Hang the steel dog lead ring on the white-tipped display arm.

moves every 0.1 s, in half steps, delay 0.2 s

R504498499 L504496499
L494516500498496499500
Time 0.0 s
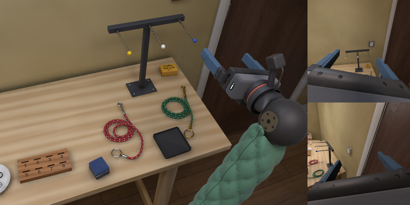C547 R646616537405507530524457587110e759721509 L552617398466507594591528531110e542731323

L478546502494490495492
L462572507493484490500
L455588509490482486492
L450596509488480487500
L450598507490478486493
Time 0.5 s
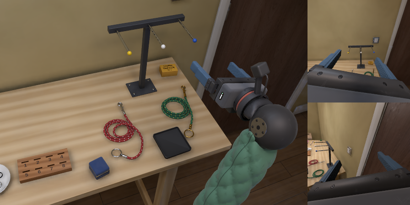C547 R646617537405507530524457587110e759721509 L545629399458513590589525538094e546739322

L448600507490476486500
L448602509489476484492
L450598509491476484500
L450598507492478486492
L450598507492478486500e547548488
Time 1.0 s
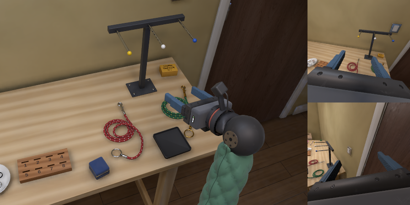C547 R646616537405507530524457587110e759721509 L530657402444528578583517554079e560757318

L452598506491476484493e544544493
L452598508493476483500
L452596506494476485492
L452598506494476485500
R503496497 L452596508495476483500
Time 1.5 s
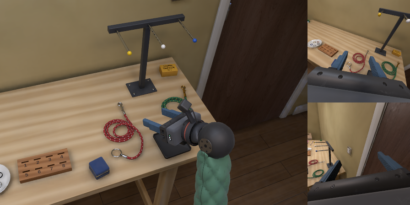C547 R646616537405507530524457587110e759721509 L516685405434543562571510569056e573770315

L452598508497476482500
L452596508497476484500
L452596508495476485500e502494466
L454596507497476484500e481468435
L462582505498480488500e482474453
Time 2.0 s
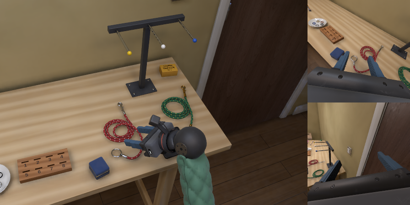C547 R646616537405507530524457587110e759721509 L502713407430556544555503583056e582778314

L473562506498488492500e483476465
L483536507499494496500e482472468
L494512502e487482483
hold
hold
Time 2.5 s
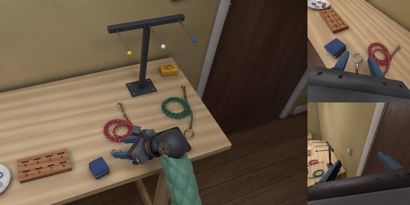C547 R646616537405507530524457587110e759721509 L493731409430562534544500590056e578771300

R504496499
hold
L504496499
L506492498
hold
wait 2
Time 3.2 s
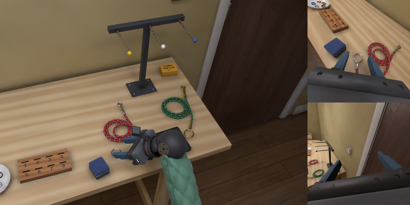C547 R646616537405507530524457587110e759721509 L493731409430562534544500590056e578771300

L492512507
L483530513
L484538515
L490532509
L495524506
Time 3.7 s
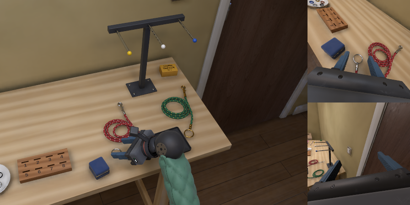C547 R646616537405507530524457587110e759721509 L491734410430562534544500590056e578771300

L501516502
L502508499
hold
hold
L502496499500500500460
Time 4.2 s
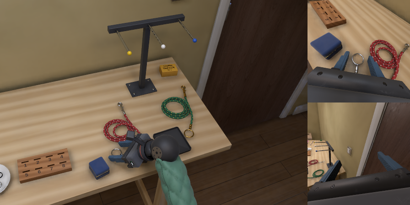C547 R646616537405507530524457587110e759721509 L489741412430562534544500590056e581773300

L502496499500500500460
L501496498500500500460
L501496498500500500460
hold
hold
L504474501502504501500
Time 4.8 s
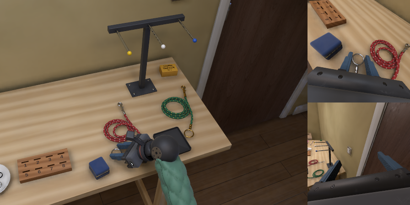C547 R646616537405507530524457587110e759721509 L489741412430562534544500590037e581773300

L507450502502510501500
L511434507503522503500
L515432510506532507500
L519434513511534507500
L522434517511534507500
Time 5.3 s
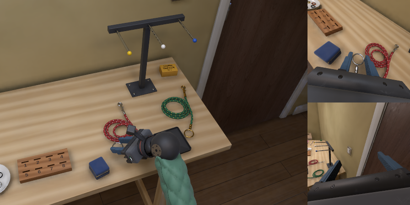C547 R646616537405507530524457587110e759721509 L490731413433560543554499584037e577770299

L525434522512534507500
L528438523515534508500
L530438524519532509500
L530440524521530508500
L531440526524526510500
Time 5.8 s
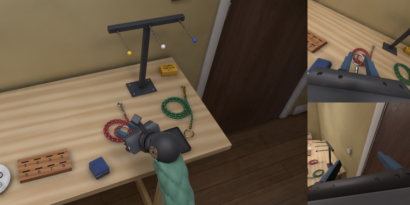C547 R646616537405507530524457587110e759721509 L496715419447550569578496563037e574766295

L533442528526524511500
L535446527530520510500
L536446529534516509500
L534446530534512509500
L534446530536508508500
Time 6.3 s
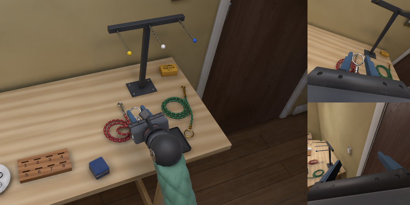C547 R646616537405507530524457587110e759721509 L504702426460529587589491544037e576769299

L534448530536504508500
L536450531536500510500
L537450533536496510500
L534450531536494508500
L534450531536492510500
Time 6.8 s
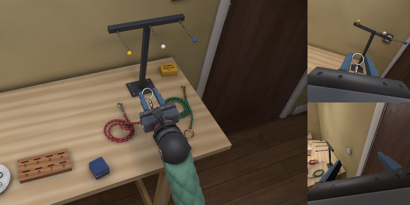C547 R646616537405507530524457587110e759721509 L513687435464493593593486535037e585780313

L534452531534492511500
L533452534533490511500
L531452535533488513500
L529450533533486513500
L526450532531486512500
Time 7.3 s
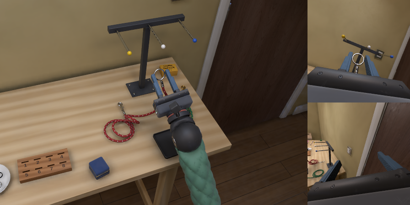C547 R646616537405507530524457587110e759721509 L521676444460464584592483536037e598791337

L520450532524488512500
L512456528517490509500
L506472515510496505500
R503496497
hold
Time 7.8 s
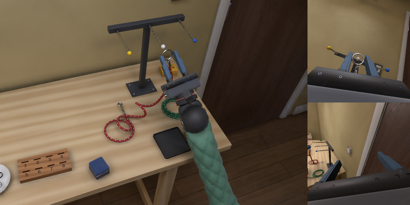C547 R646616537405507530524457587110e759721509 L527663454456440567589483543037e609793363

R503496497
hold
hold
L504496499
hold
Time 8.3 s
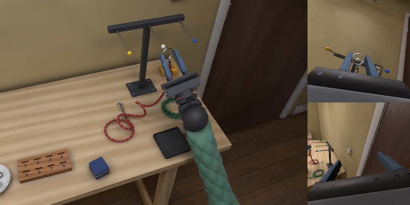C547 R646616537405507530524457587110e759721509 L526663454457439566589484543037e609793364

R504496499
hold
hold
hold
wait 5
L501496502
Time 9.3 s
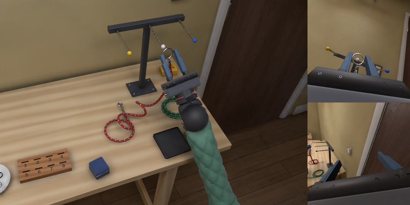C547 R646616537405507530524457587110e759721509 L526663454457439566589484543037e609793364

L493494519
L488494537
L485494548
L482496551
L481498549
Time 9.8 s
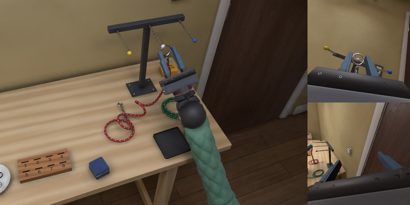C547 R646616537405507530524457587110e759721509 L525662458457439566589484543037e608792366

L503496497500500500500
R502498499
L502496501
R504498499
hold
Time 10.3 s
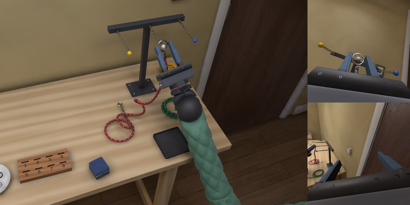C547 R646616537405507530524457587110e759721509 L523662463457439566589484543037e606790370

hold
hold
hold
hold
hold
